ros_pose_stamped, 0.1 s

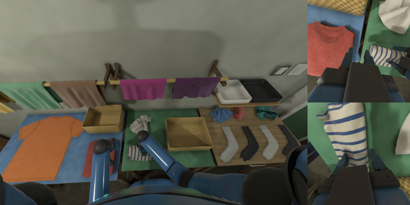R 378 46 805, 0 0 -100, 100 -4 0, 68. L 379 233 897, 34 -1 -94, 0 -100 1, 37. Base. Head -3 52. Camera 106 -4 1684, 62 -3 -78, -5 -100 0
right_pose: {position: {x: 0.3776, y: 0.0459, z: 0.8052}, orientation: {x: -0.720, y: -0.694, z: -0.003, w: 0.000}}
right_gripper: {position: 0.0681}
left_pose: {position: {x: 0.3795, y: 0.2335, z: 0.8967}, orientation: {x: 0.985, y: 0.000, z: 0.173, w: 0.003}}
left_gripper: {position: 0.0369}
base: {forward: 0.0000, left: 0.0000, turn_left: 0.000}
head: {pan: -0.053, tilt: 0.900}

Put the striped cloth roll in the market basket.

right_pose: {position: {x: 0.3778, y: 0.0460, z: 0.8004}, orientation: {x: -0.720, y: -0.694, z: -0.004, w: 0.000}}
left_gripper: {position: 0.0374}
base: {forward: -0.0001, left: 0.0000, turn_left: 0.000}
